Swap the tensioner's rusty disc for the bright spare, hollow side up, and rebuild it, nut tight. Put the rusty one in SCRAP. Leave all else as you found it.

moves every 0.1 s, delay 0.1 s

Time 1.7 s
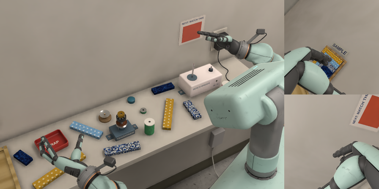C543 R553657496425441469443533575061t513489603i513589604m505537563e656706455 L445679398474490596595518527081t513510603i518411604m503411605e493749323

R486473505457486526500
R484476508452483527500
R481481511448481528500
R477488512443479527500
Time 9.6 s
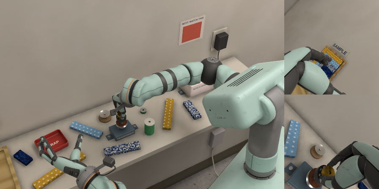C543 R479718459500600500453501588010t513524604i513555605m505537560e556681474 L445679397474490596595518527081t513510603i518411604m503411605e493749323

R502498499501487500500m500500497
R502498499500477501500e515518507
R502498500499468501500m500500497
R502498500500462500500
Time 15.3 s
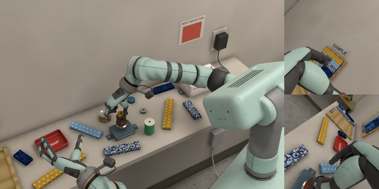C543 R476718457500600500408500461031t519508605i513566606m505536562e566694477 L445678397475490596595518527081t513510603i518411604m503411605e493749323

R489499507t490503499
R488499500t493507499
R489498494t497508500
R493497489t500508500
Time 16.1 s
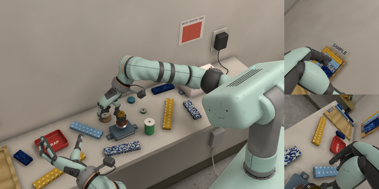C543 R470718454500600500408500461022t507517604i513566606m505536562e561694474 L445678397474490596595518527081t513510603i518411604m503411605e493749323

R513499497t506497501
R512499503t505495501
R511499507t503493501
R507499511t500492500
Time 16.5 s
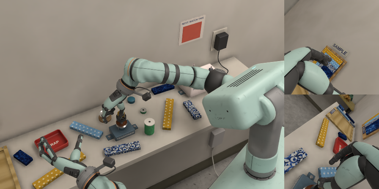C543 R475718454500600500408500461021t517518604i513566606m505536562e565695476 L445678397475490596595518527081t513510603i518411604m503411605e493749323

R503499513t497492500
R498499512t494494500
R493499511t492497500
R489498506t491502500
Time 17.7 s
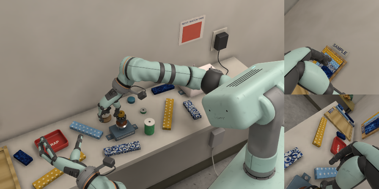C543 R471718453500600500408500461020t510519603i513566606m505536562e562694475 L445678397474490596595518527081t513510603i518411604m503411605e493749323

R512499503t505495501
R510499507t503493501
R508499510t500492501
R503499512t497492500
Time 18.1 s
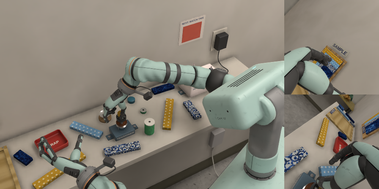C543 R476718455500600500408500461023t519516605i513566606m505536562e566695477 L445678397475490596595518527081t513510603i518411604m503411605e493749323

R498498513t494493500
R493498511t492495500
R489499506
R487499500t490506500
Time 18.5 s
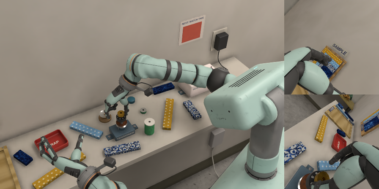C543 R474718460500600500408500461037t516502604i513566606m505536562e564694476 L445678398475490596595518527081t513510603i518411604m503411605e493749323

R488498494t493510500
R491497489t497512500
R495497486t502512500
R501497486t505510500
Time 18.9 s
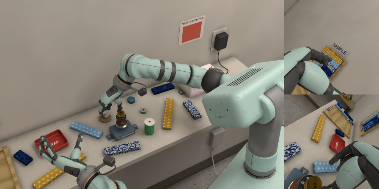C543 R470718457500600500408500461029t505510604i513566606m505536562e560693474 L445679398474490596595518527081t513510603i518411604m503411605e493749323

R507498488t507505500
R511499492t507501500
R513499497t507497501
R512498503t505495501
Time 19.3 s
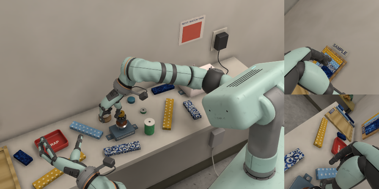C543 R473717453500600500408500461019t511520603i513566606m505536562e563694475 L445678397474490596595518527081t513510603i518411604m503411605e493749323

R510499507t503493501
R507499510t500492501
R503499512t497491501
R501499509t494492500
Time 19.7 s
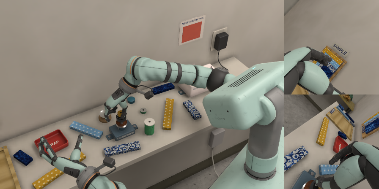C543 R476717456500600500408500461024t520515604i513566606m505536562e566694477 L445678397475490596595518527081t513510603i518411604m503411605e493749323

hold
Rt491499499
Rt492502500
R499497500t493504500
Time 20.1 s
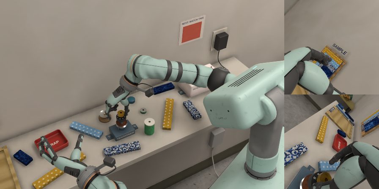C543 R476718458500600500408500461032t515506604i513566606m505536562e566694477 L445678398475490596595518527081t513510603i518411604m503411605e493749323

R497497502t495505500
R494498504t498507500
R490498503t500508500
R489498500t502508500
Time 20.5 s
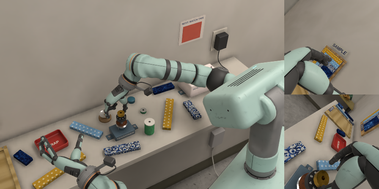C543 R474717459500600500408500461031t507507604i513566606m505536562e564694476 L445678398475490596595518527081t513510603i518411604m503411605e493749323

R490498495t504507500
R492498491t505505500
R496498489t505503500
R501498489t505500500
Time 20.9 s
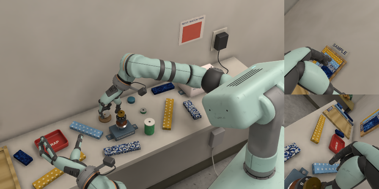C543 R470717457500600500408500461023t509516604i513566606m505536562e560693474 L445679397474490596595518527081t513510603i518411604m503411605e493749323

R505498490t504498500
R508499492
R510499495t502496501
R512499499t501496501
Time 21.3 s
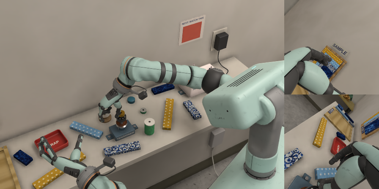C543 R472717453500600500408500461023t514516604i513566606m505536562e562694475 L445678397475490596595518527081t513510603i518411604m503411605e493749323

R511499503t500495501
R509499507
R506499510t497496500
R504499511
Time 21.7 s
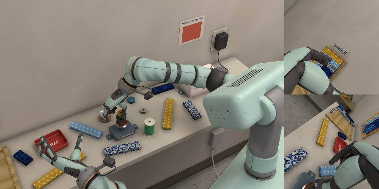C543 R476717456500600500408500461029t518510605i513566606m505536562e566694477 L445678397475490596595518527081t513510603i518411604m503411605e493749323

R505498509t494500499
R508498506t494502499
R509498503t496503499
R507498501t499502500
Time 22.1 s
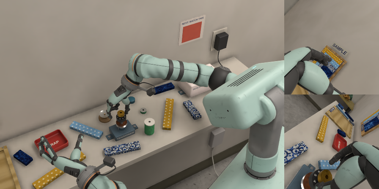C543 R478717459500600500408500461029t512510604i513566606m505536562e569694478 L445679398475490596595518527081t513510603i518411604m503411605e493749323

R504498501t501502501
R502498500
hold
Rt501500500
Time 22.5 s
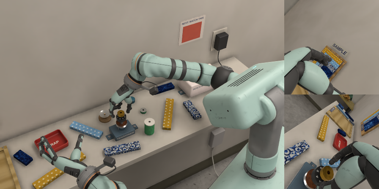C543 R480717459500600500408500461027t512512605i513566606m505536562e569694479 L445678398474490596595518527081t513510603i518411604m503411605e493749323

Rt501503500i500497500
Rt501505500i500495500
Ri500494500
Rt500505500i500494500
Rt500505500i500493500
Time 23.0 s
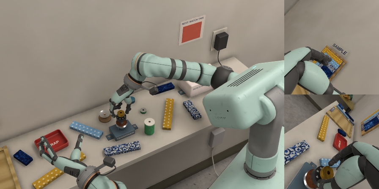C543 R480717459500600500408500461019t513517605i513561606m505536562e569694479 L445678397475490596595518527081t513510603i518411604m503411605e493749323

Rt500505500i500493500
Rt500505500i500493500
Rt500506500i501493500
Rt500501499
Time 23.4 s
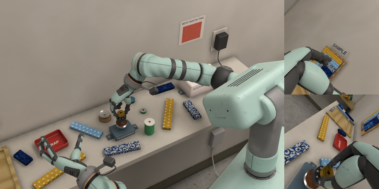C543 R480717459500600500408500461012t513521605i513554606m505536562e569694479 L445678397475490596595518527081t513510603i518411604m503411605e493749323

Rt500505498i501494498
Rt500509497i501491496m500500498
Rt501514497i501489496m500500497
R501499499500499500500
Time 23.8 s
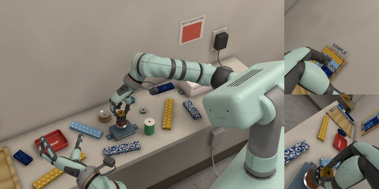C543 R480717459500600500408500461011t513521604i513553605m506536561e569694478 L445679398474490596595518527081t513510603i518411604m503411605e493749323

R501498499500494500500m500500497
R501498499500488500500t501512497m500500497
R501498499500480500500i502488496
R501499499500475500500
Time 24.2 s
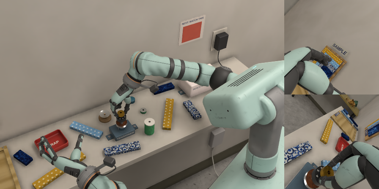C543 R480717459500600500417500445011t513522605i513553606m506536557e567694478 L445678397474490596595518527081t513510603i518411604m503411605e493749323

R500498499500478500500m500500497
R500497499500484500500
R501497499500491500500
R501496499i502489497m500501498
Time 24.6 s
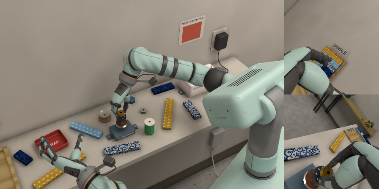C543 R480717459500600499433500426011t513521605i513553605m506536555e563693476 L445678397474490596595518527081t513510603i518411604m503411605e493749323

R501496500
hold
R501498499
hold
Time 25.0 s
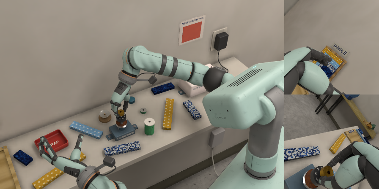C543 R480716459500600500433500426011t513522605i513553606m506537553e563693476 L445678397474490596595518527081t513510603i518411604m503411605e493749323

R501498499
R501495499
R501491499
R501490499
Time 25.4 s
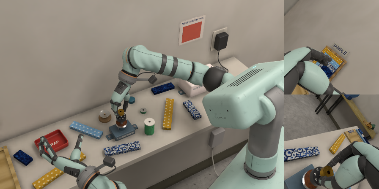C543 R480715459500600500433500426011t513522605i513553606m506537553e563692476 L445678397474490596595518527081t513510603i518411604m503411605e493749323

R501491499
hold
R501497500
hold
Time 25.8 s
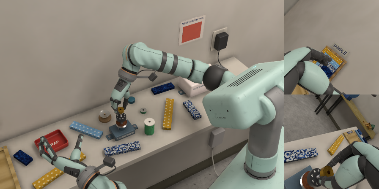C543 R480713459500600500433500426011t513522605i513553606m506537553e562691476 L445678397474490596595518527081t513510603i518411604m503411605e493749323

hold
R502499500500503500500
R502499501500507500500
R503500503501511500500
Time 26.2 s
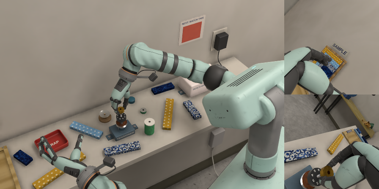C543 R480713460500600500429500429011t513522605i513553606m506537553e563691476 L445678397475490596595518527081t513510603i518411604m503411605e493749323

R505501505500514500500
R506501506500516501500
R505500506500518501500e512506504
R505501506500518500500
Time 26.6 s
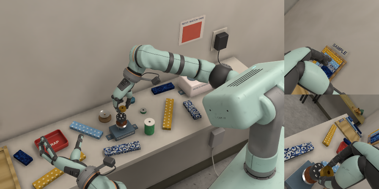C543 R482714462500600500415500448011t513522605i513553606m506537553e569692479 L445678398475490596595518527081t513510603i518411604m503411605e493749323

R505502506500518500500
R505502506500518500500
R505501505500518500500
R505500506500518500500
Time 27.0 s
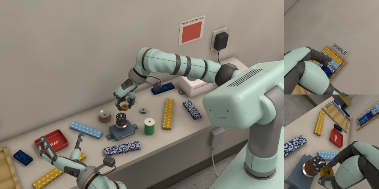C543 R484715466500600500403500477011t513522605i513553606m506537553e575693481 L445678398475490596595518527081t513510603i518411604m503411605e493749323

R505501506500518500500
R505501506500518500500t502512497m500500499
R505501505500518500500
R505501506500518500500
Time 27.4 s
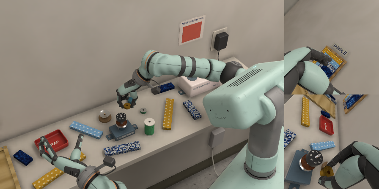C543 R485716468500600500400500501011t513522605i513553606m506537553e578691482 L445678398475490596595518527081t513510603i518411604m503411605e493749323

R505501506500517500500
R505501506501518500500
R505502506501518500500
R504503505500518500500
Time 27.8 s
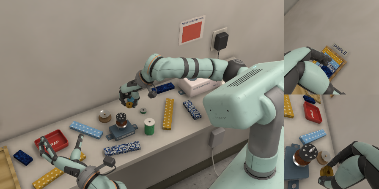C543 R487718471500600500404500528011t514522605i513553606m506537552e580690483 L445678398475490596595518527081t513510603i518411604m503411605e493749323

R504506505500518500500
R505511506500518500500
R505516506500518500500
R505520505500518500500
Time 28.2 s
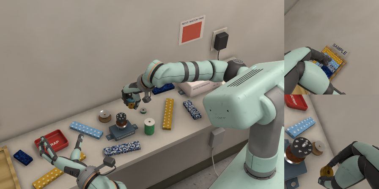C543 R489723474500600500415500553011t514522605i513553606m506537552e580691483 L445678398474490596595518527081t513510603i518411604m503411605e493749323

R505524505500517500500
R504527505500515500500
R503527504500512500500
R503522501
